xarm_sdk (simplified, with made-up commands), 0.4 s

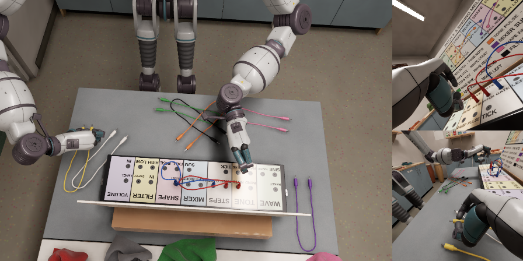R 519 -225 50, -61 6 -79, 8 100 1, 0, tips 24 42 133, 27 68 136, 8 55 82. L 669 322 132, 70 32 -63, -65 -6 -75, 7, tips 24 -39 133, 26 -78 136, 9 -55 93. Base. Camera 1039 150 1194, -43 1 -90, -4 100 3
right.set_servo_cartesian([519.4, -225.3, 50.2, 179.1, -38.0, 175.9])
right.set_gripper_position(0)
right.move_thumb(23.8, 42.4, 133.4)
right.move_index(27.3, 68.1, 135.8)
right.move_middle(8.4, 54.8, 82.0)
left.set_servo_cartesian([668.9, 321.6, 132.0, -130.1, 9.6, -73.7])
left.set_gripper_position(50)
left.move_thumb(24.1, -38.9, 133.4)
left.move_index(26.2, -77.8, 135.6)
left.move_middle(8.6, -54.8, 93.3)
base.move(0.0, 0.0, 0.0)

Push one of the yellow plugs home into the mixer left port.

right.set_servo_cartesian([523.6, -227.3, 112.1, 179.1, -36.3, 176.4])
right.move_thumb(24.8, 47.4, 131.4)
right.move_index(28.4, 63.6, 133.3)
right.move_middle(8.4, 55.8, 79.2)
left.set_servo_cartesian([668.7, 321.6, 131.5, -130.1, 9.6, -73.7])
left.set_gripper_position(48)
left.move_thumb(24.0, -38.4, 133.3)
left.move_index(26.0, -77.6, 135.7)
left.move_middle(8.6, -54.9, 93.5)
base.move(0.0, 0.1, 0.0)
